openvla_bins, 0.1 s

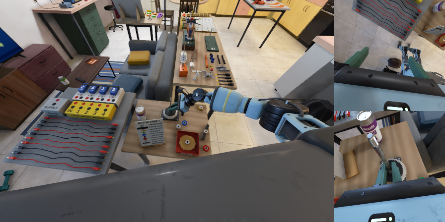R 25 -16 707, -74 31 60, 12 -81 57, 14. L -458 29 153, 0 58 82, 99 -13 10, 110. Base. Head -9 55. Camera 652, 0 -57 -82

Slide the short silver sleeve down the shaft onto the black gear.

128 128 128 129 130 128 82 128 128 128 128 128 128 255 128 128 128 128 128
